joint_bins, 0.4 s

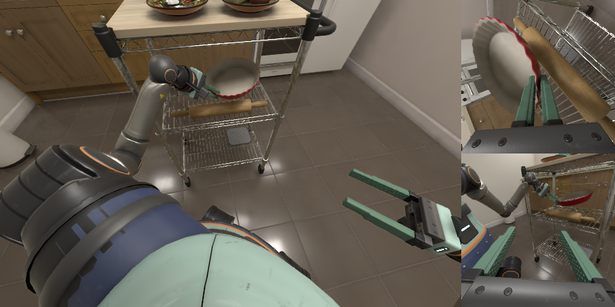R joints 6 22 9 122 -71 86 -40, 341 -104 727, 5 100 -7, 98 -6 -18, 80. L joints 13 41 15 120 -132 86 -85, 497 375 676, 74 -10 -67, -67 8 -74, 8. Torso joints 21. Camera 100 40 1029, 47 31 -83, 56 -83 0

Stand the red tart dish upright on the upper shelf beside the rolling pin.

128 128 128 128 128 128 128 255 136 118 117 105 85 112 148 1 128
